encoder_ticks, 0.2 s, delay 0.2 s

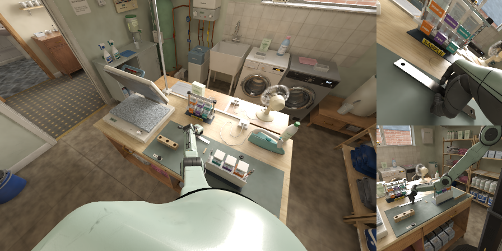R joints -34 33 41 -31 -47 54, 682 330 9, 1 0 -100, 100 -7 1, 16, tips 22 32 129, 23 82 130, 8 52 90, -13 48 79. Torso joints 830. Base. Camera 94 40 944, 54 33 -78, 53 -85 0
1662,2427,2514,1699,1511,2658,16,22,32,129,23,82,130,8,52,90,-13,48,79,830,0,0,2048

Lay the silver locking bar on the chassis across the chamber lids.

1663,2430,2502,1700,1514,2658,10,22,36,129,23,76,131,8,52,90,-13,48,80,829,0,0,2048
